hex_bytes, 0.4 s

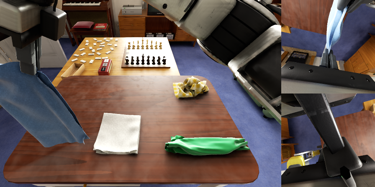R -201 132 200, -46 89 -5, -2 5 100, 3. L -318 132 200, -35 93 -6, 2 -5 -100, 3. Base. Head 0 46. Camera 1276, 0 72 70, 100 0 0

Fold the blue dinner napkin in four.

7BE8718D878A7F67C6F6183278B8E18817FC7D4F5F800800800800800
